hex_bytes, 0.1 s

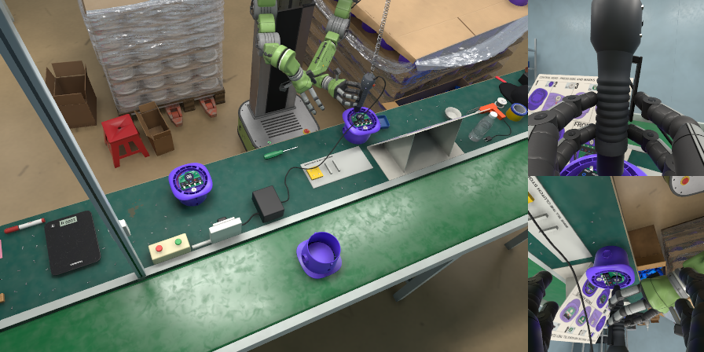R 292 1152 1138, 60 80 8, -14 1 99, 126, tips 18 -74 147, 18 74 147, -18 74 147, -18 -74 147. L 492 1180 1170, 68 -22 -70, -72 -2 -69, 36, tips 19 25 152, 18 -26 149, -18 -26 145, -18 18 146. Base. Camera 1400, 6 84 54, 100 -8 0

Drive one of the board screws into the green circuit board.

800800800800800800000800800800800800800800800800800800800800800800800800800D49800800800800800800800800800800800800800800800
